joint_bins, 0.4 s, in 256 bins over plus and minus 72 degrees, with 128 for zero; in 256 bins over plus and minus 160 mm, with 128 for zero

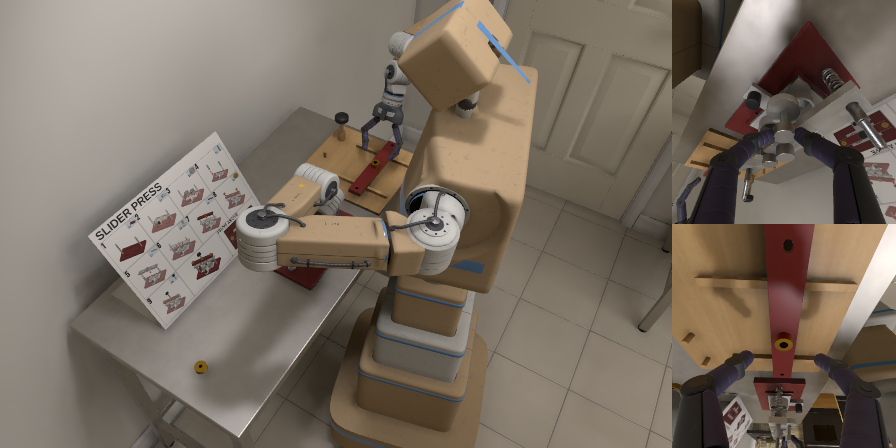R joints 102 84 -124 135 -51 -3 -30, 244 -308 77, 10 41 -91, -97 26 1, 70, tips 0 -44 146, 0 43 147. L joints 95 23 -104 131 -60 -23 41, 310 68 114, 21 -37 -91, 88 48 1, 20, tips 0 19 146, 0 -17 146. Torso joints 573. Base. Camera 3 922 1200, 19 -62 -76, -96 -29 0

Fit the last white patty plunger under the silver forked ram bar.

128 128 128 128 128 128 128 142 128 128 128 128 128 128 128 127 129 124 128 130 126 10 128 127 127 128 127 129 128 128 128 128
